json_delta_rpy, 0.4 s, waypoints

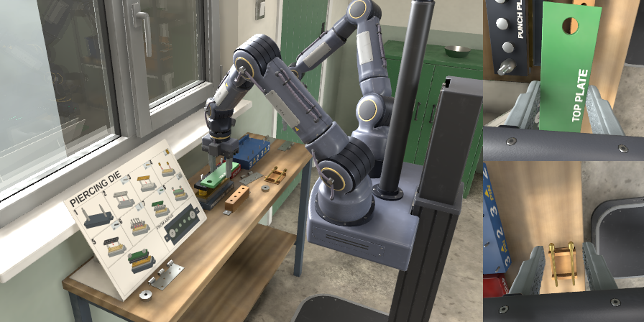R 401 -338 172, 0 0 -100, -100 1 0, 40. L 488 72 157, 0 0 -100, -100 2 0, 48. Base. Camera -135 1178 862, 39 -79 -46, -89 -45 1

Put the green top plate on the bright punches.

{"right": {"position": {"x": 0.0, "y": -0.3, "z": -0.2}}, "left": {"position": {"x": 62.1, "y": -65.9, "z": -3.9}, "rotation": {"roll": 0.1, "pitch": 0.1, "yaw": 0.5}, "grip": 0.34}}
